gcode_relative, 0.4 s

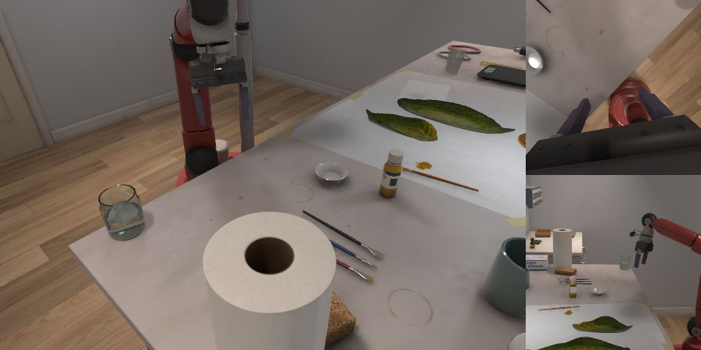R 366 118 123, 11 7 -99, 17 -98 -5, 85. Camera 1078 186 451, -82 2 -57, 3 100 -2

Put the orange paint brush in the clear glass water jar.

G91 G1 X20.0 Y92.4 Z2.2 A2.4 B-6.3 C8.5 S63.9
